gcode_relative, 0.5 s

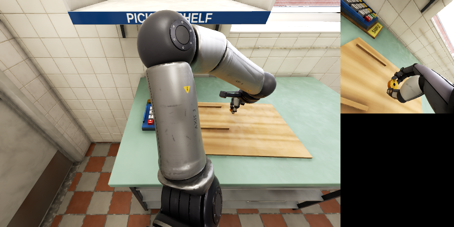R -2 -554 85, 0 0 -100, 7 -100 0, 18, tips 13 24 104, 20 55 105, 5 54 105, -8 36 47. Base. Head -67 45. Camera 81 -77 460, 28 -65 -70, -92 -39 0

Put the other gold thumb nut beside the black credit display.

G91 G1 X85.3 Y-1.5 Z0.8 A0.3 B0.0 C39.0 S3.0
